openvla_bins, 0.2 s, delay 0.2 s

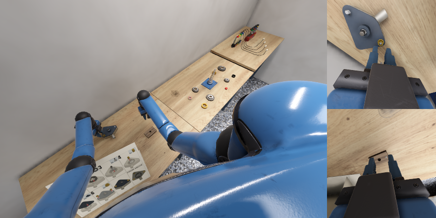R -117 53 903, 0 57 82, 86 -42 30, 34. L -458 179 888, 0 57 82, -11 82 -57, 20. Base. Head -28 55. Camera 910, 0 -57 -82

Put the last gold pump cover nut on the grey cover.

159 161 126 127 105 98 82 116 126 120 127 114 108 55 128 128 128 128 128
